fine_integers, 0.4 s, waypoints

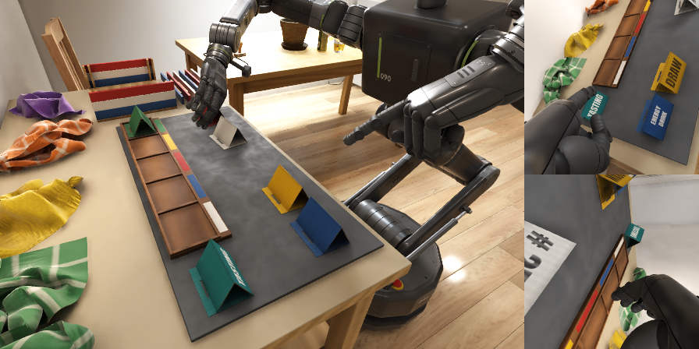R 606 -186 837, 70 -3 -71, 2 100 -2, 96, tips 15 -11 123, 21 104 125, 4 105 125, -13 105 122, -27 100 104. L 463 330 949, -6 6 -100, -76 64 9, 0, tips 26 -83 87, 27 -144 97, 5 -40 64, -10 -38 58, -21 -38 54. Base. Camera 812 517 1162, -40 -71 -58, -88 48 2
60649,-18551,83698,146,23612,-340,9600,1506,-1144,12317,2109,10420,12472,394,10506,12533,-1279,10480,12185,-2704,10038,10433,46328,32961,94906,13064,-28164,-1242,0,2622,-8348,8699,2695,-14369,9683,539,-4026,6422,-988,-3792,5829,-2124,-3789,5419,0,0,0

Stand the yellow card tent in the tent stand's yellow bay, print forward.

53790,-4605,84027,359,23517,-318,9600,1512,-1144,12372,2130,10477,12480,399,10526,12530,-1274,10478,12178,-2773,10358,10236,46339,32982,94877,13064,-28165,-1244,0,2653,-8325,8698,2702,-14365,9688,541,-4033,6423,-1024,-3720,5906,-2094,-3795,5410,-8,7,-3
